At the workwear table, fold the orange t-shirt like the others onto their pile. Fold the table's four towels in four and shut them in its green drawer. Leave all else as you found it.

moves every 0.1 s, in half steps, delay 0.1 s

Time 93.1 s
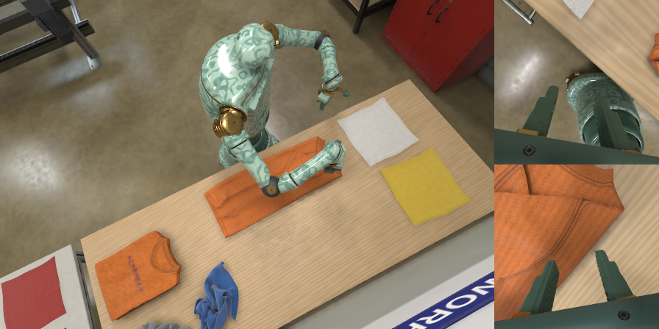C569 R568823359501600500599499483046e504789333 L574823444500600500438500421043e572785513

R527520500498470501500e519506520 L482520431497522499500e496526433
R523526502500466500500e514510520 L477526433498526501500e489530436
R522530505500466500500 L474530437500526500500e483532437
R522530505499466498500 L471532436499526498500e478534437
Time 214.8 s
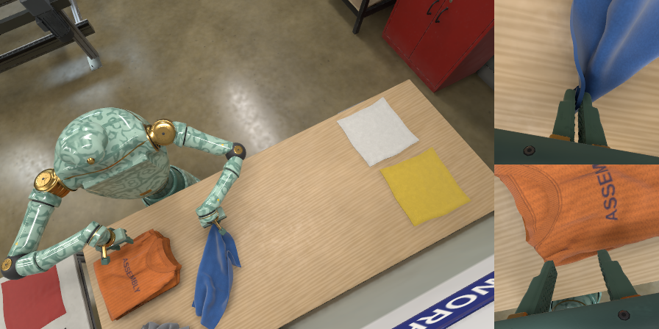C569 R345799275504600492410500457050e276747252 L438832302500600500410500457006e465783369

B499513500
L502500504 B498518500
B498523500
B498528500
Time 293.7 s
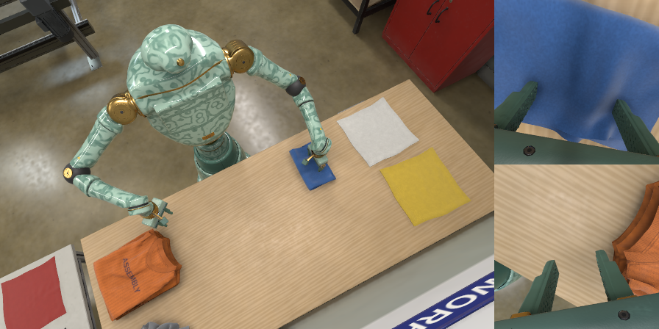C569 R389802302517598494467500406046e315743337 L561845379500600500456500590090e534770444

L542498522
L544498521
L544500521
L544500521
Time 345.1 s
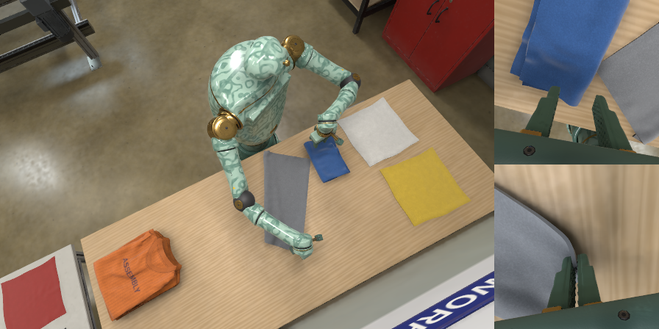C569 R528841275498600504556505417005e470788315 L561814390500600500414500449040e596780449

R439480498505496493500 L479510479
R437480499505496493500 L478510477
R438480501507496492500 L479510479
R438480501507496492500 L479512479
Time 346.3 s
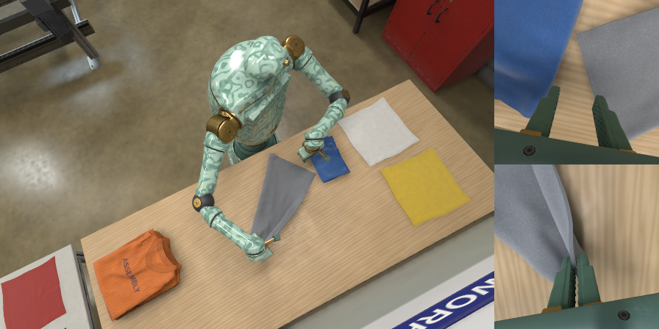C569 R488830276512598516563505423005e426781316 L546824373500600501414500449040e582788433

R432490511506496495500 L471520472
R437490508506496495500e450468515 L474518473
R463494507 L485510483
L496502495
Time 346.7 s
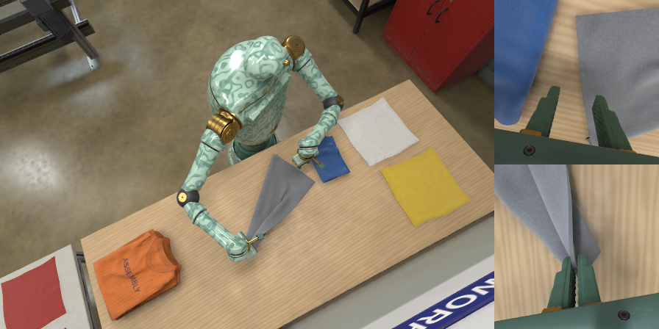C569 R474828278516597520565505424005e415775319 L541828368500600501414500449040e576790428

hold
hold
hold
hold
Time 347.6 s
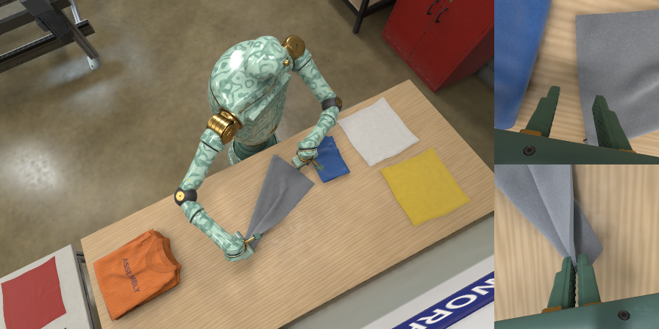C569 R474828279516597521565505424005e415775319 L542830365499600500411499455040e573794428

L527528460499534503500
R498498501 L529528459498534501500
L527528460496534502500
L527528460497534504500
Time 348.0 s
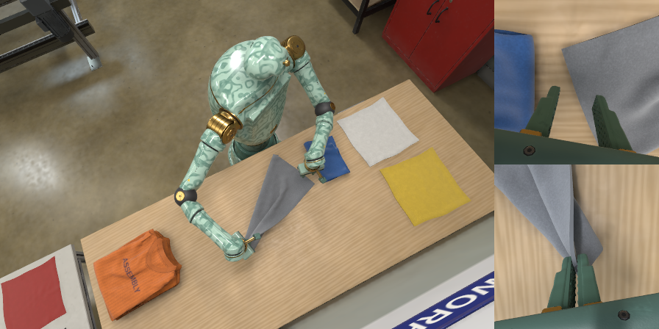C569 R474828279516597521565505424005e415774319 L548836356496600500402497479040e566796425

L528528462497532504500
L517530476497520499500
L507534492
L500536500497502499500
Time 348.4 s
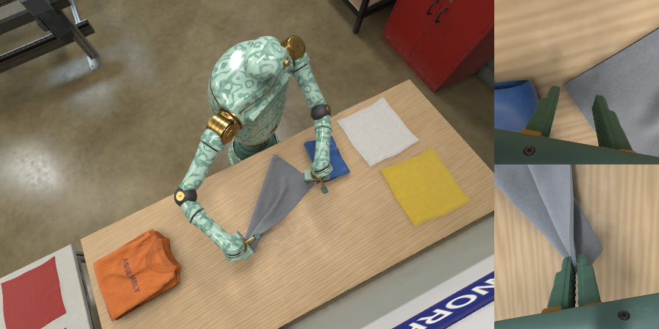C569 R474828278516597521565505424005e415774319 L553843350495600501400495497040e562795422

L501534502
L500520500
L500506500
hold
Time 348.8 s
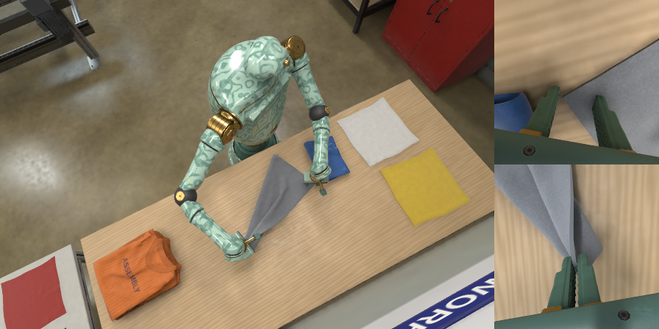C569 R474828279516597521565505424005e415774319 L553849350495600500400495498040e561797422

hold
hold
L500502500
hold
hold
L500502500500500500496
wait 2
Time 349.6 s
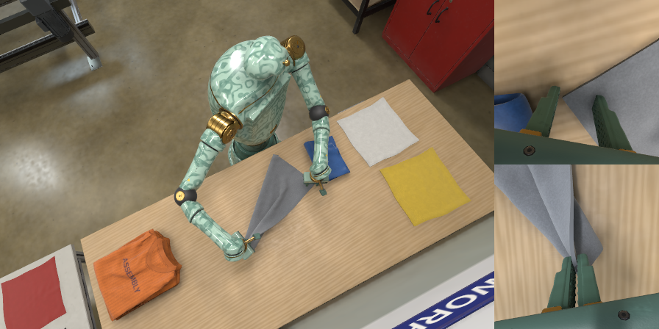C569 R474828279516597521565505424005e415775319 L553849350494600500400494498036e561797422

hold
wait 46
L501502502500498500491
hold
L503502501501500497503
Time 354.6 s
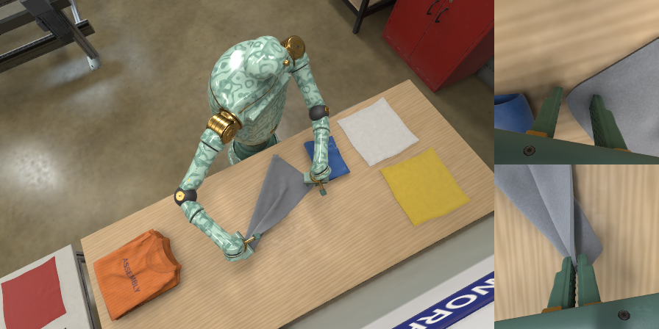C569 R474828279516597521565505424005e415774319 L552849350494600499400494498027e561797422

hold
hold
L501502502500500500490
L501502502500500500490
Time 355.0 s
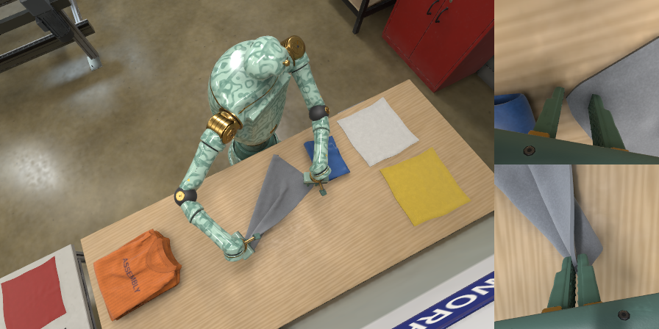C569 R474828279516597521565505424005e415774319 L553849350495600500400495498030e561797422

L501502502500498500494
L501504502500498500503
hold
hold
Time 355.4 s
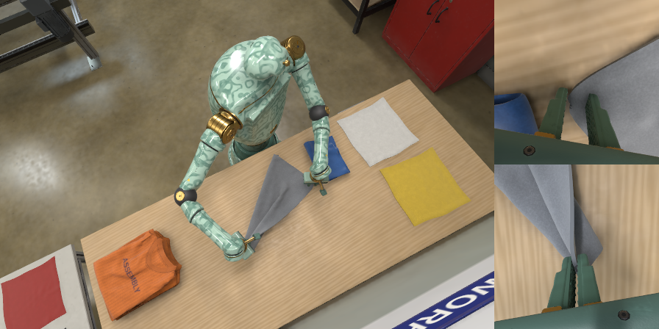C569 R474828279516597521565505424005e415774319 L553849350494600499400494498024e561797422

L501502502502500499492
hold
L501504502500500500491
L501504502
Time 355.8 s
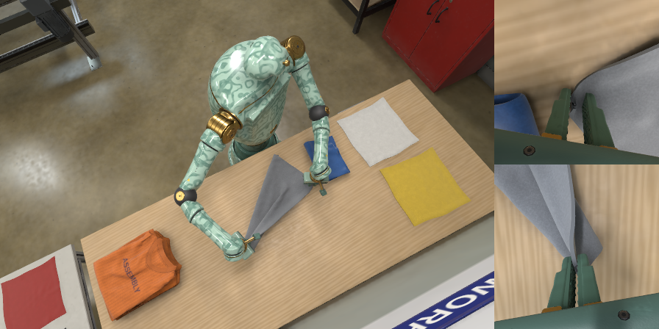C569 R474828279516597521565505424005e415774319 L553849350494600500400494498009e561797422

L501504502500500500509
hold
hold
hold
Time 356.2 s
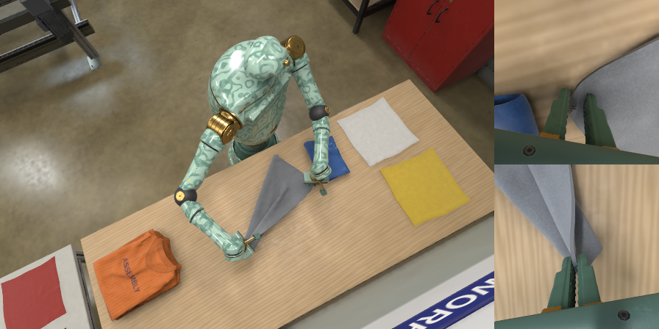C569 R474828279516597521565505424005e415775319 L553849350494600499400494498018e561797422

L501502502502500499491
L501502502502500499491
L501504502
L501504502499498498503
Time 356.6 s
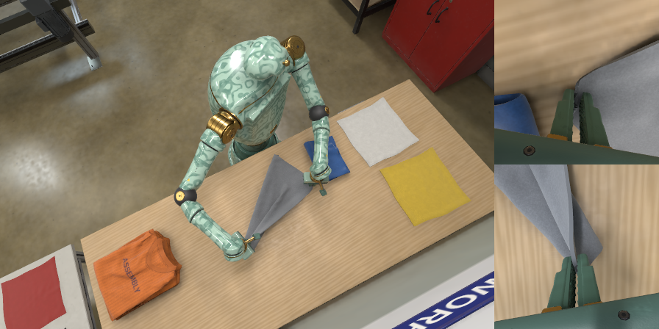C569 R474828279516597521565505424005e415775319 L553849350494600500400494498009e561797422

L501504502500498500497
L501504502500500500495
L501504502
L501504502502500499503
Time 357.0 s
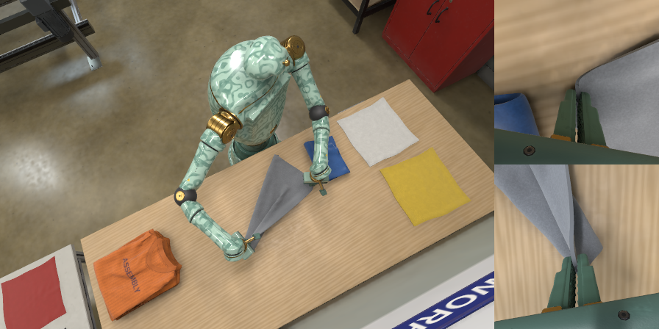C569 R474828279516597521565505424005e415775319 L553849350495600499400495498005e561797422

hold
hold
hold
L501504502500500500495
hold
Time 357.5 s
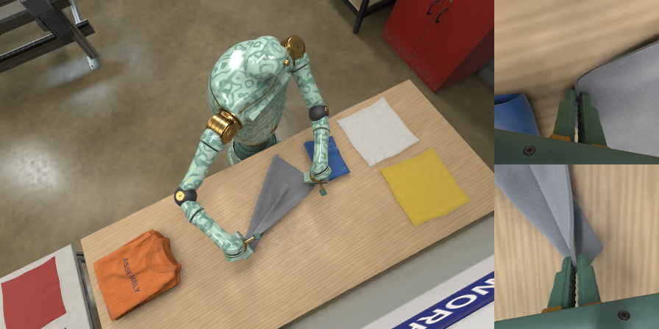C569 R474828279516597521565505424005e415775319 L553849350495600500400495498005e561797422

hold
hold
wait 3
L500490500501506502500
L496476497500514504500
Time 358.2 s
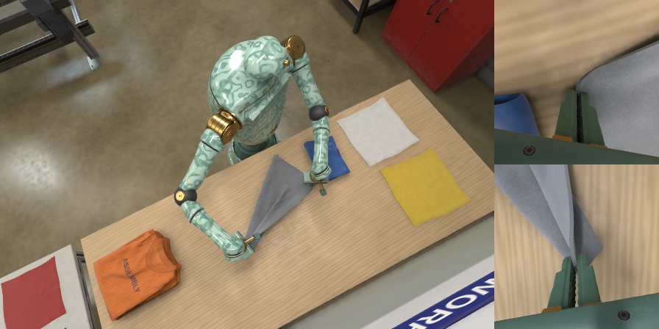C569 R474828279516597521565505424005e415775319 L553848350494600500400494500003e561797422

L496466495500518504500
R498496501 L496464497500518504500
R495488507501500497500 L496460502495522503500
R489480514500500496500 L494456505487528500500
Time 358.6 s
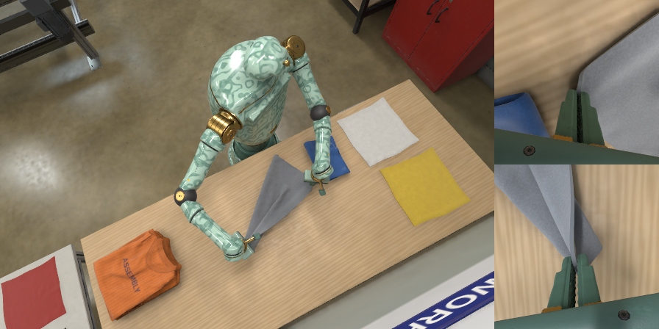C569 R473827279517596521565505424005e414773320 L552840349491600499401491514003e563794421

R489474519499500494500 L492454511484532499500
R489472519 L492454511483532502500
R488474517500502496500 L493456508483532502500
R488474517500502496500 L492456506485532501500e511506514
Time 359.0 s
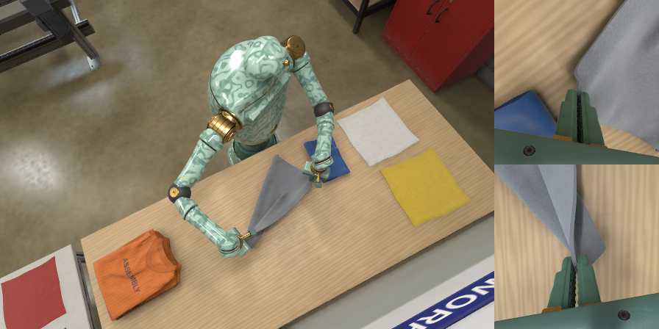C569 R471822282521596520564502424005e408771323 L550830351490599488408495538003e568796426

R486474518500500496500 L491454509485532501500
R485472520500500496500 L491452509484532499500
R482466527498504492500 L490448511482530500500
R478458533497506488500 L489442514482530500500
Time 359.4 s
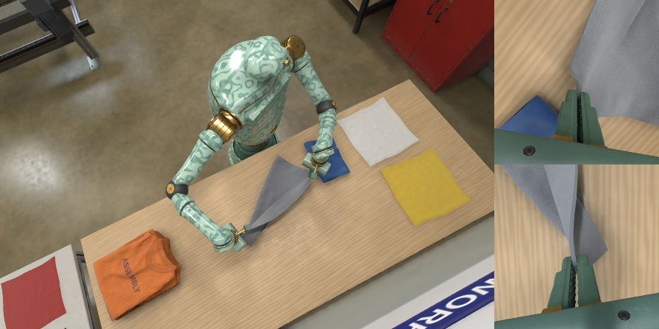C569 R468815287526595518563498423005e404775328 L549820352486597478419502558003e572796429

R475454536497506488500 L489438519484530499500
R475454536495504489500 L489438519485528501500e517490507
R477456535495504489500 L490440516485528501500
R479458535495504489500 L489444514485528501500
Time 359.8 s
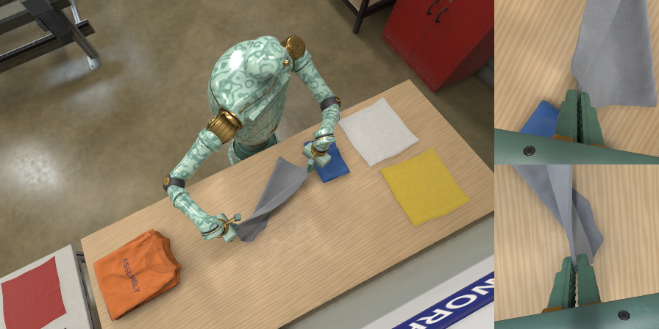C569 R462805294535593513559489420005e398781337 L546806356481593469433511574003e576794431

R486474522 L494464510491518500500
R495490509501500497500
L500500500
hold
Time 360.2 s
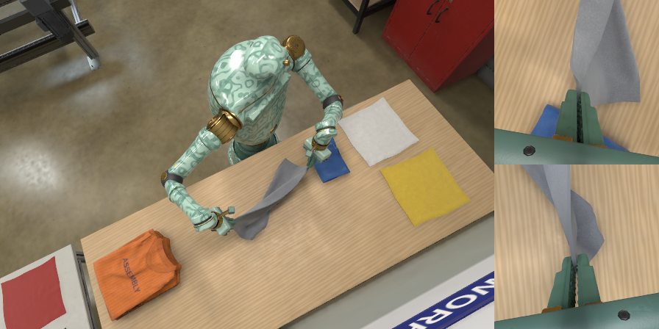C569 R461802297538592511558486420005e396782340 L545802357478592467439513578003e578793432

R501500502
R507500501 L504498503 B500500499
R518500500500498500500 L512500507500498500500 B498498496
R529498499500496500500 L521500512500496500500 B497497491
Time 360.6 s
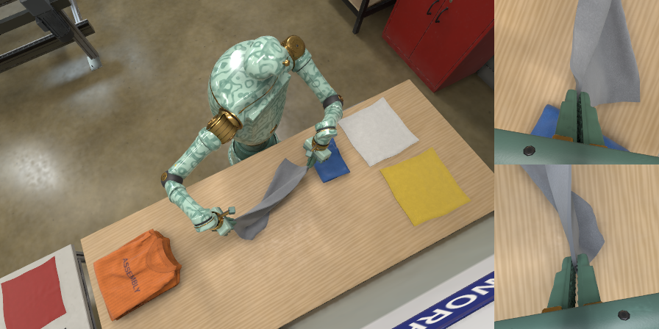C569 R461802297538592512558486420005e396781339 L546802358478592467439513578003e578793432

R538498501500494500500 L526498516500494500500 B496495487
R547498502500494500500 L535498521500494500500e516506523 B494494484
R555498500499494498500 L540500523500494500500 B493493481
R559498503499492498500 L543500524499492498500 B493492479
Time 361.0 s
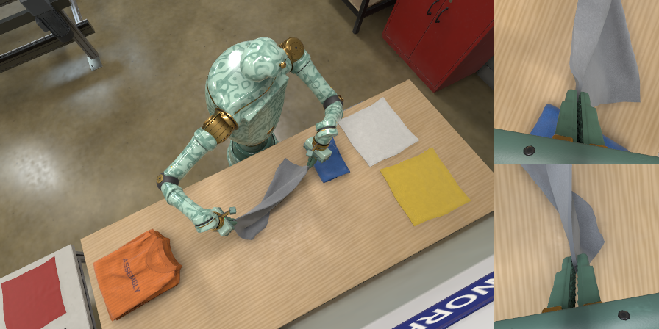C569 R461802297538592512558487420005e391778336 L546802358478592467439513578003e578794432

R561498502499492498500 L543498524499492498500 B493492480
R558498501499492498500 L543500524500494500500 B493493480
R554498501499492498500 L538500524500494500500 B494493482
R547498502500494500500 L532498520500494500500 B495494484
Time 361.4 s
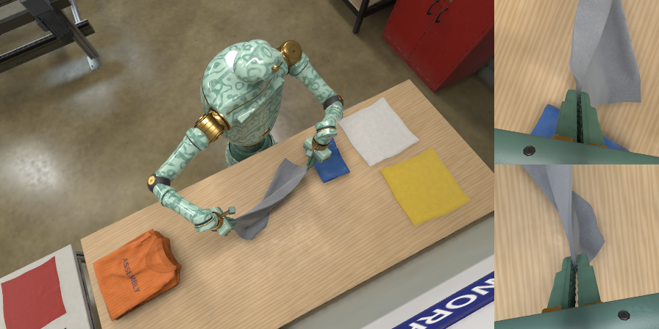C569 R461802297538592512558486420005e384770333 L546802358478592466439514578003e578794432

R536498500500496500500 L525500515e510502515 B496495487
R525498501499498498500 L518500509502498499500e504504509 B497497491
L509500505
L504498503
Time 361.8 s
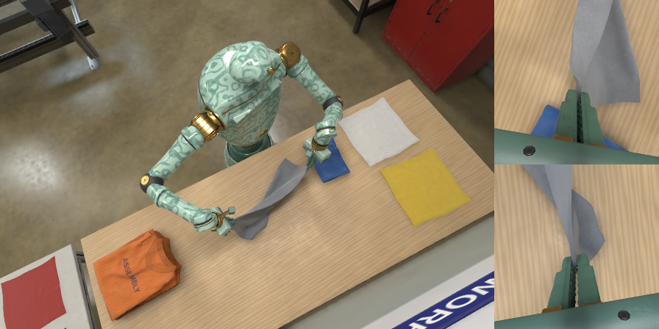C569 R461802297538592512558486419005e381765331 L545802358478592467439514578003e578794431

hold
hold
hold
hold
R501490502e500492500 L499490503e520470508
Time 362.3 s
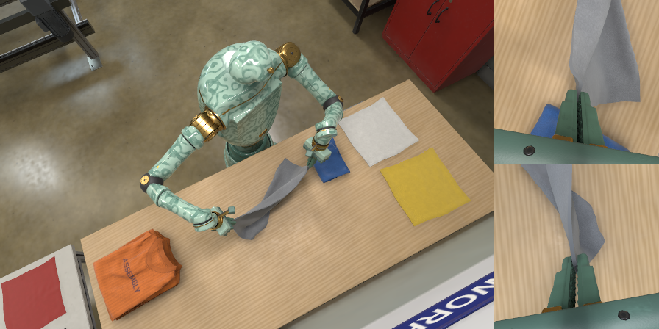C569 R461802297538592512558486419005e381765332 L546802358478592467439514578003e578794431

R499476503e498478501 L499476503e535436517
R498462501e496462502 L501464502e532416520
R498454501e496450502 L499454503e525408519
R498444501e496442502 L501444502e521404516
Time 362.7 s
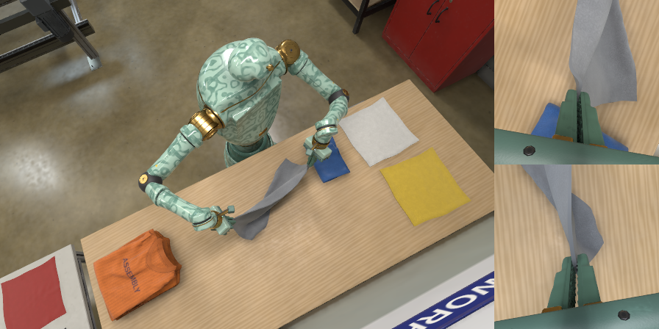C569 R461796297538592512558486419005e381757332 L545796358479592467439514578003e584777434

R499450503e496442502 L501450502e513418514
R501458502e496446502 L501458502e506434513
R500460500499500498500e496448502 L501460502e503440510
R500460500e496448502 L501460502e500444509
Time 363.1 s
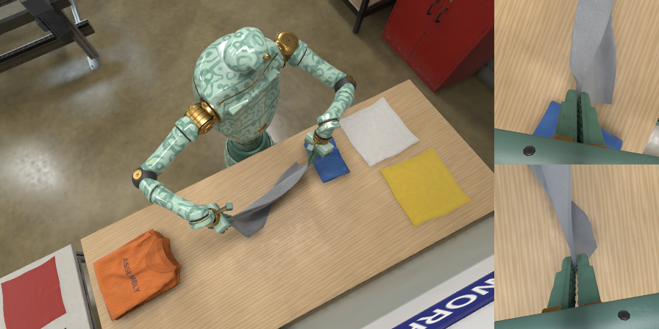C569 R461786298538592512558486419005e381745332 L546786358479592467439514578003e586761437

R498462501e498444501 L499462503e500444509
R500458500e498442501 L500460500e499442507
R500456500e498438501 L500456500e499440507
R500456500e498432501 L500456500e499440507
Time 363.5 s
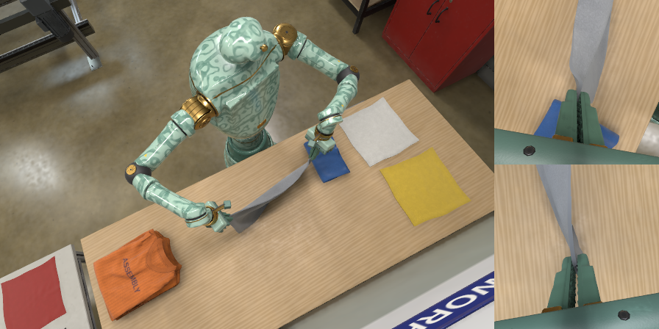C569 R461777298539591511558486419005e380732332 L546777358479592467439514578003e586748438

R498458501e498426501 L501458502e499442507
R498456501e500416500 L501456502e499438507
R501460502e504400500 L501460502e499438507
R499466498e504402500 L501470502500500500500e499446507
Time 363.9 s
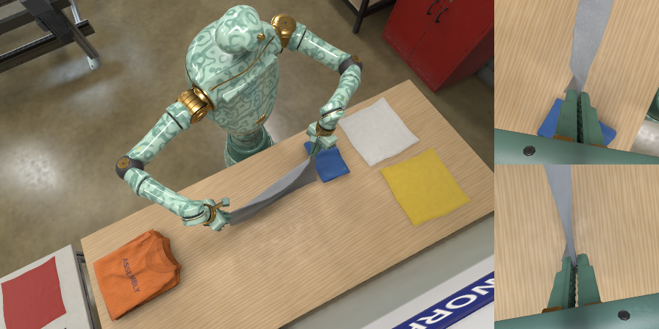C569 R461768298539591512558486420005e380713332 L546767358479592467439514578003e586735440

R498482501501500502500 L500482500e500462504
R500494500 Le501482502
hold
hold
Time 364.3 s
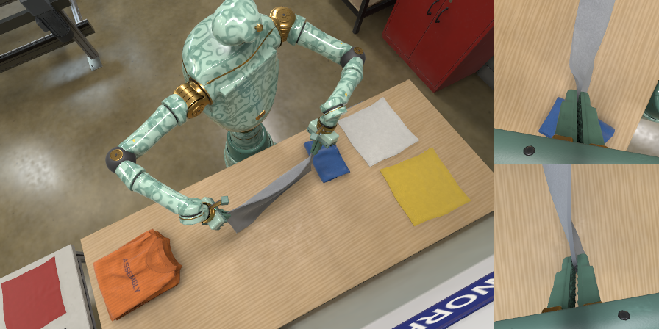C569 R461765298538592512558487419005e381705332 L546765358479592467439514578003e586730441

hold
hold
hold
hold
